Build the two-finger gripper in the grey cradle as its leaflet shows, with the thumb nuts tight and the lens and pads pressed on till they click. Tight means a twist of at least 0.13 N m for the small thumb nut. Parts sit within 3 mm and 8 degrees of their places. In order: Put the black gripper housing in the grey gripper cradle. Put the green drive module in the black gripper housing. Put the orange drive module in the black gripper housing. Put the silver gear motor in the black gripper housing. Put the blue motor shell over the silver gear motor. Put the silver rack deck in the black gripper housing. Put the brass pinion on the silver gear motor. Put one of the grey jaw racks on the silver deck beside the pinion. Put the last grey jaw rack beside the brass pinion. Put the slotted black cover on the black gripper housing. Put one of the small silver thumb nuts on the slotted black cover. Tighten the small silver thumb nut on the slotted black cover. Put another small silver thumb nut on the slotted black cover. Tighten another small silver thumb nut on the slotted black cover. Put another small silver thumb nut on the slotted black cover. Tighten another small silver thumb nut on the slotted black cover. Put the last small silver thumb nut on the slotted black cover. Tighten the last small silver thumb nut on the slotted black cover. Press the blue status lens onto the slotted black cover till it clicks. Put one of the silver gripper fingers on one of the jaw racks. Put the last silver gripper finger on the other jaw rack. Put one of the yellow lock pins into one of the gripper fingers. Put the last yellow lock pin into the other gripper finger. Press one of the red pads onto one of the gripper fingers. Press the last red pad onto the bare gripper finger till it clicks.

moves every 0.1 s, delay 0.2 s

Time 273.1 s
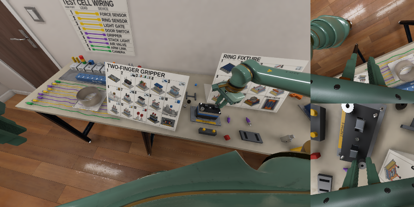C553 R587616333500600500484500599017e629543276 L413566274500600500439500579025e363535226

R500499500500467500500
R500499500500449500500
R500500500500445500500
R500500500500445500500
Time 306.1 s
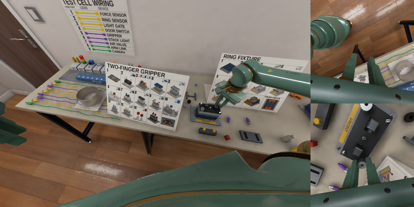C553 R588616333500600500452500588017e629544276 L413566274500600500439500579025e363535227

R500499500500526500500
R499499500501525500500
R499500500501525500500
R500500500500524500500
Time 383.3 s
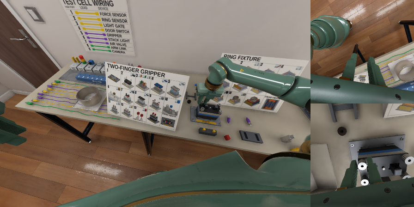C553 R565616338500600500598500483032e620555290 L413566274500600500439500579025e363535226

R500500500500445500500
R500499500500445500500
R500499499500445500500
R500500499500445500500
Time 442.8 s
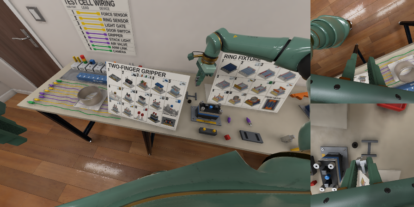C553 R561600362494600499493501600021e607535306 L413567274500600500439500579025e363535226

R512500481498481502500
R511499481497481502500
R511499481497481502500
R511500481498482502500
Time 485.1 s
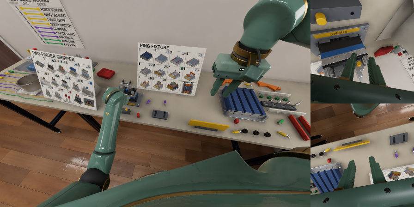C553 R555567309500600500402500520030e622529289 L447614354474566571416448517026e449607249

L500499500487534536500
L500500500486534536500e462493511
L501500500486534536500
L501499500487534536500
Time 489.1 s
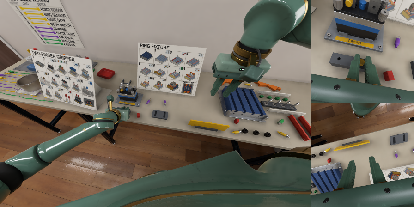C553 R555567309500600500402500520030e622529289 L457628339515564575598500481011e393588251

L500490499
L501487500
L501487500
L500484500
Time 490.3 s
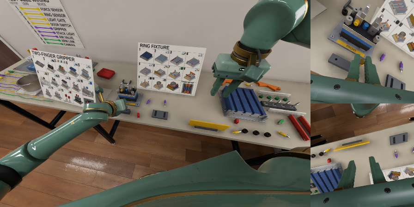C553 R555567309500600500402500520030e622529289 L457613339516564575594468508012e392587252

L499500500492467462500e525526485
L499500500493467462500
L500500500493466462500
L500499500493466462500
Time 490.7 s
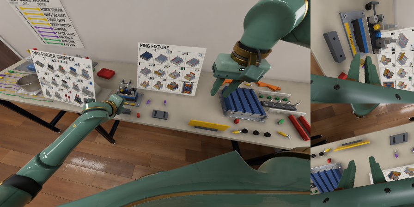C553 R555567309500600500402500520030e622529289 L457613339516564575546428552012e401598246

L499500500493467462500
L499500499493467462500
L499500499493467462500
L500500500493467462500
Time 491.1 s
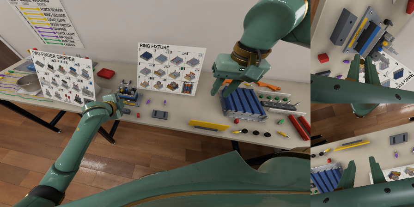C553 R555567309500600500402500520030e622529289 L457613339515564575471430565012e415607240

L500500500492467462500
L499500500492467462500
L500500500493469464500e543502497
L502501505492481472500e520498507
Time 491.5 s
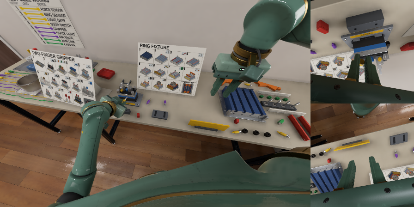C553 R555567309500600500402500520030e622529289 L457613339516564575418467546012e434613235

L504502511491494480500e503495518
L504503514491500483500
L504503513491502484500
L504502512492502484500
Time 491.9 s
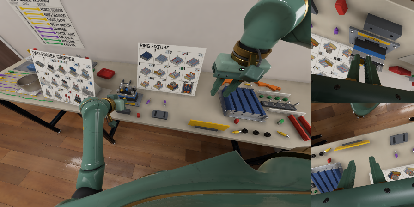C553 R555567309500600500402500520030e622529289 L458614342524567570403515519012e445612238

L505502512492501484500
L504502513492501484500
L504502512492501485500
L502501507495501491500
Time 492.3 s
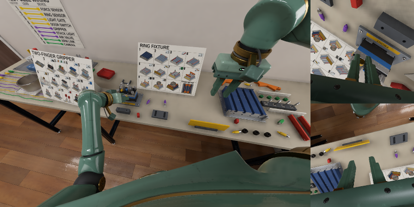C553 R555567309500600500402500520030e622529289 L460615348543568560410541518012e445608248

hold
hold
L500499499500500500500
hold
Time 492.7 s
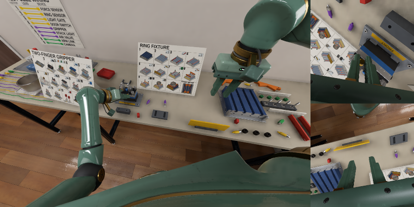C553 R555567309500600500402500520030e622529289 L461616351551566556416552516012e444606253

L500500501
L501499502
L501499504501501500500
L501499505
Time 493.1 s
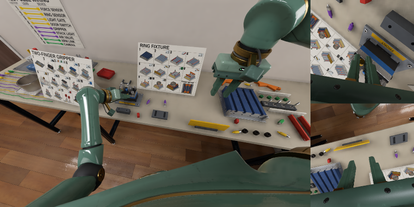C553 R555567309500600500402500520030e622529289 L461616351551566555416552516012e444606253

L501499504
L501499503
L501499503
L501499504
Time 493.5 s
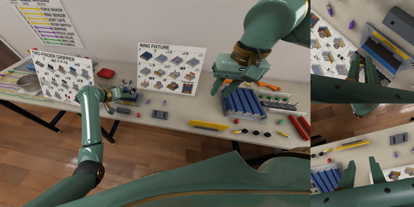C553 R555567309500600500402500520030e622529288 L462615353551566555416552517012e444605254

L501500504
L500500503
L500499503
L500499504
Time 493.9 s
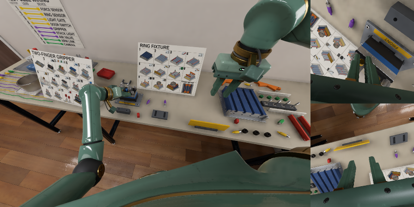C553 R555567309500600500402500520030e622529289 L462615355551566555416552517012e444604256

L501500504
L501500503
hold
hold
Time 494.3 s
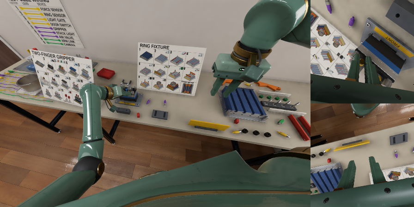C553 R555567309500600500402500520030e622529289 L462615356551566555416552517012e443603257

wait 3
L501499499
hold
hold
L500500500500500500514
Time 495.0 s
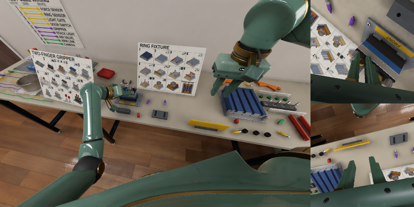C553 R555567309500600500402500520030e622529289 L463615356551566556416552517012e444603257

L500500500500500500510
hold
hold
hold
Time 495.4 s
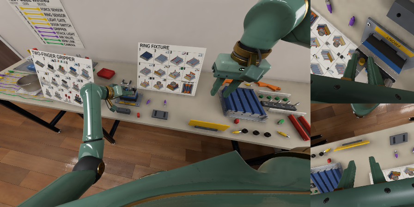C553 R555567309500600500402500520030e622529289 L462615357551566556416552517022e444603258

L500500498
L499500495
L498501493
L498501492
L499501494
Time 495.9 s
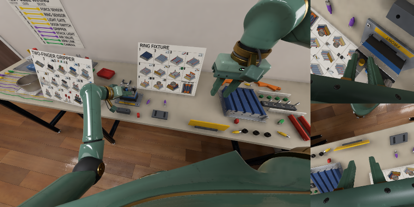C553 R555567309500600500402500520030e622529288 L462615356551566556416552517022e444604257

hold
hold
L500499500500500500478
hold
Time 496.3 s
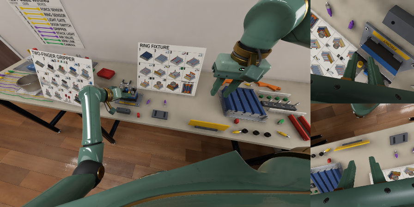C553 R555567309500600500402500520030e622529289 L462616353551566556416552517022e444605255

hold
hold
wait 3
L500499501
L501499503
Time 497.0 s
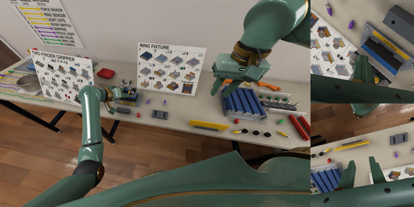C553 R555567309500600500402500520030e622529289 L462616353551566556416552517000e444605255

L501500504
L501500504
L501499504
L501498504
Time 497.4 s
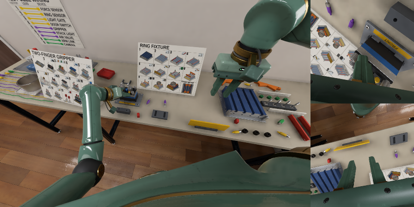C553 R555567309500600500402500520030e622529289 L462616355551566555416552517000e444604256

L501498504
L500499504
hold
hold
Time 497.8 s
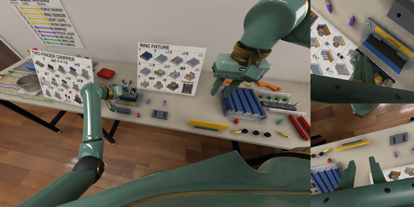C553 R555567309500600500402500520030e622529289 L463615357551566555416551517000e443603257

L500499499500500500514
L499499494500500500510
L499498489500500500517
L498497487e504505492
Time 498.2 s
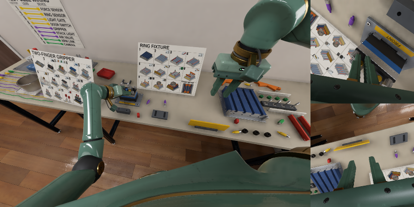C553 R555567309500600500402500520030e622529288 L462615357551566555416551517013e443603258

L498496488
L499498492
hold
hold
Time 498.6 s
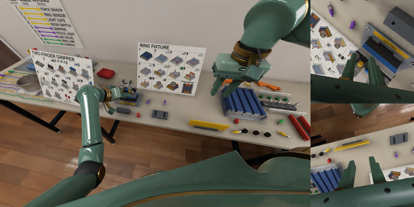C553 R555567309500600500402500520030e622529289 L462614352551566556416552517025e444605254

hold
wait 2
L500499500e489500499
Le468501498
L501498500e454499497
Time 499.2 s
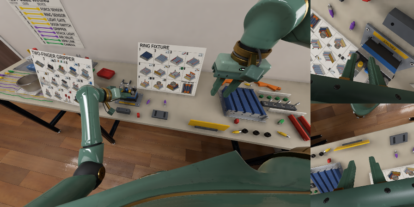C553 R555567309500600500402500520030e622529289 L462614352551566555416552517025e444605254

L501499500500501499500e451494498
L501499499e451489500
Le452485501
L501499499e456482503
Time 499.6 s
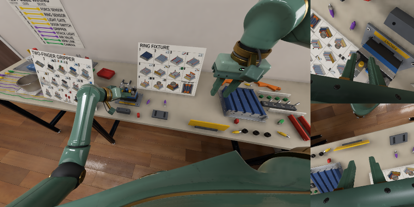C553 R555567309500600500402500520030e622529289 L462614352551566555416551516025e428604253

Le459478505
L501499499e462474507
L501499499500501499500e465471508
Le469470509
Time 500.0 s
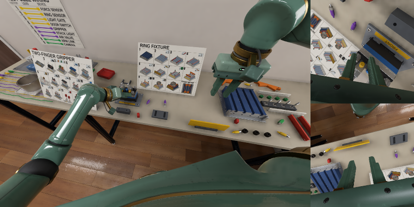C553 R555567309500600500402500520030e622529289 L462614352551566556416551516025e409597255

L500499499e473469510
L501499499e477467511
Le481466511
L500500499e485466512
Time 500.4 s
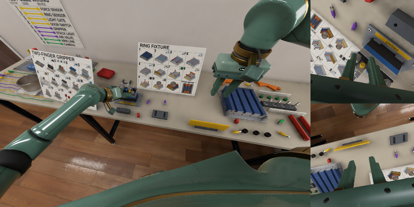C553 R555567309500600500402500520030e622529288 L462614352551566555416552517025e395584259

Le488467512
L500500499e492471511
Le496484506
L500499499
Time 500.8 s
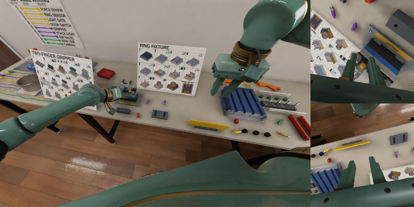C553 R555567309500600500402500520030e622529289 L462614352551565556416551517025e389570264

hold
hold
R502501501 L500497499499500500500
R511505508500501500500 L500486499497501502500
R522511516500503500503 L499473498496502505500
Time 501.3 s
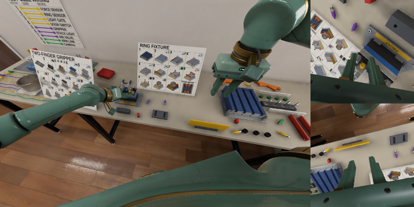C553 R555567309500600500402500520030e622529289 L461614352551565556416552517025e388565266

R532516524500504500500 L497462494494503508500
R538519528500504500496 L493456487491503510500
R541520529501504500500 L486461474490503510500
R541521527501505499500 L479471463491503510500
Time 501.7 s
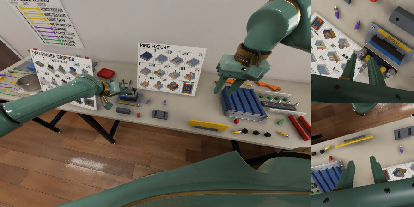C553 R563571316500600499403500524033e626532283 L461604350548572550413547516025e386557268

R541526517501505499500 L474478456491504510500
R541531507501504499500 L473482454491504509500
R541535498501504499500 L473483454491503509500
R539537491500505500497 L473484454491503510500
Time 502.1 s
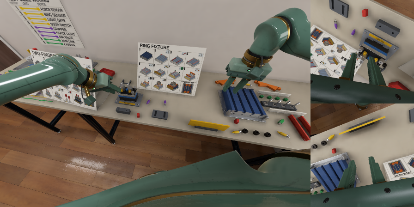C553 R581581327499600499405500531029e631536274 L452590336538584539407535514025e379543264

R536538488500505500507 L473484454491503510500
R534539487501504499514 L473483454491503509500
R533541487501503499500e505503478 L472483453490503509500
R531542488501502500486e504504483 L472483453490503510500
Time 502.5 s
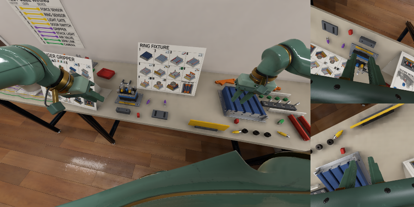C553 R598598324499600499407500537026e634537262 L440582317527592527404524515025e372534253

R528542492e501504492 L472483454491503510500
R524542495 L472483455491503510500
R518536498 L473484456490503509500
R512527500 L474483458491503509500
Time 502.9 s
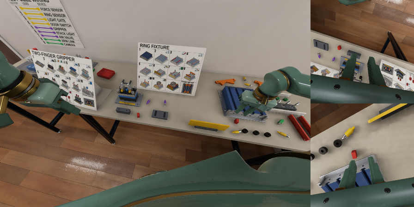C553 R612617320500600500408500540026e636539255 L428575297515598515402512516025e366527239

R506514500 L478486464493502508500
L484490473494502506500
L491495485
R500500501
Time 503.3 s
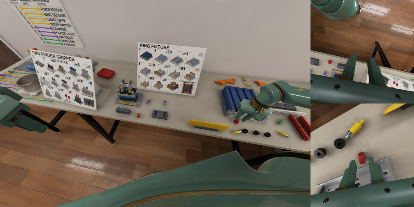C553 R618629319500600500408500540026e635539257 L417568279503600504402502519025e364524227

hold
hold
R500506499499503500500
R500512499499505500500
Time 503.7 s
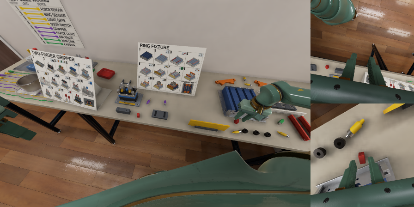C553 R618629319500600500408500540026e635539257 L415566275500600500402500520025e364524224

R500515500
R500514500
R500508499
R500502499
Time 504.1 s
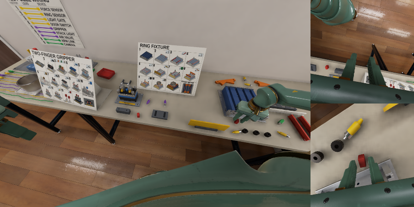C553 R618633319500600499410500544026e635540260 L415566275500600500402500520025e364524225

hold
R500499500500500500473
hold
hold
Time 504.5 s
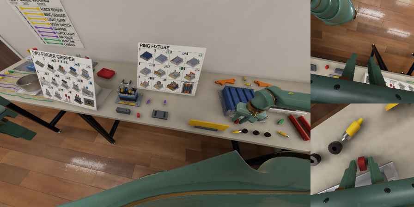C553 R618636319500600499410500544026e634540261 L415566275500600500402500520025e364524225

hold
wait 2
R499485498
R497469496
R494457490500499500500e505497472 L500499499
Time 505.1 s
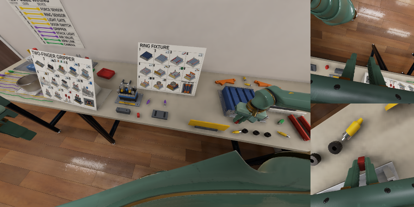C553 R618635319500600499410500544013e634540261 L415566275500600500402500520025e364524225

R490451485500498500500e503497470
R486449487500498500500e502496475
R482450494499498500500e501496488
R475455507499498500500e499496509
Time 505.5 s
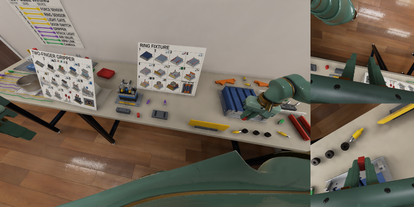C553 R615615315500600501409500542013e636538250 L415566275500600500402500520025e364524225

R468461519499497500500e498499527
R462469524499497500500
R457474526500497500500
R452482523
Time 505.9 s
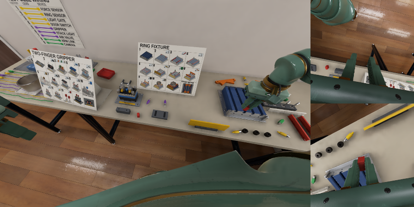C553 R603597319500600500408500539013e636537252 L415566275500600500402500520025e364524225

R449489519500498501500
R446493515500497501500
R445495511500497501500
R445498508500497501500e477497542
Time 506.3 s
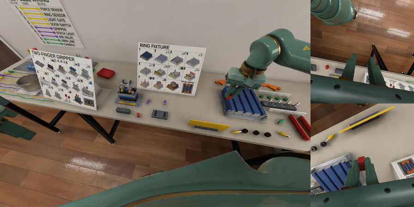C553 R582590328500600500407501536013e631537272 L415566275500600500402500520025e364524225

R445499505500497501500e471497542
R444499503
R444500502500498501500
R446501501500497501500
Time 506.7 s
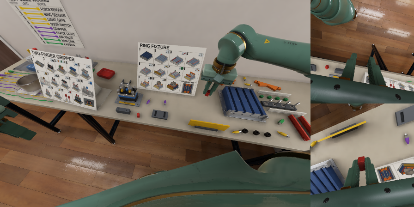C553 R557589332501600499405501532013e621537291 L415566275500600500402500520025e364524225

R448501500501497501500
R457501499501498500500
R469501500
R483500500500499501500
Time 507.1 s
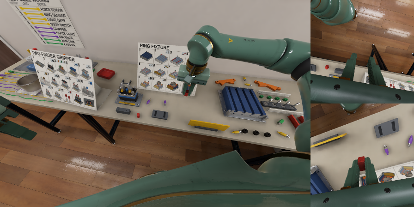C553 R534590332501600500404501528013e605538307 L415567275500600500402500520025e364524225

hold
hold
hold
hold
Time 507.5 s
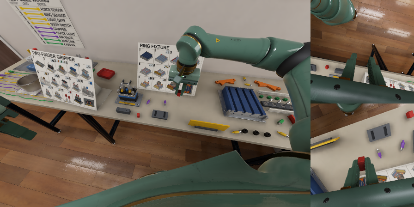C553 R528590332500600499404500527013e598538312 L415566275500600500402500520025e364524225

hold
B501500500
B504502500
B509504500
B514506500
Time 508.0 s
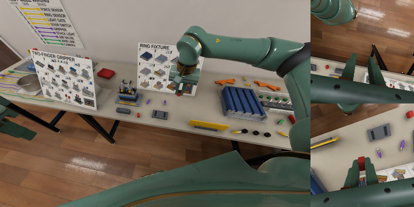C553 R528590332500600500404500527013e598538312 L415566275500600500402500520025e364524225

B519509501
B522510501
B524511500
B526512500
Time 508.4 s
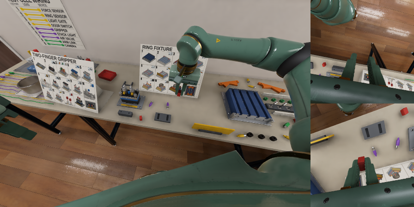C553 R528590332500600500404500527013e599538311 L415566275500600500402500520025e365524224

B527513501
B526512501
B525512500
B523511500
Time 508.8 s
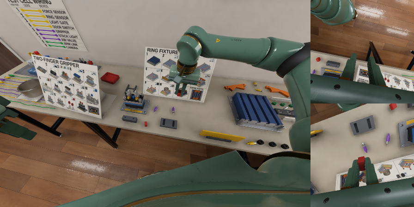C553 R528590332500600499404500527013e599538311 L415566275500600500402500520025e365524223

B521509501
B517507501
B512506500
B506503500
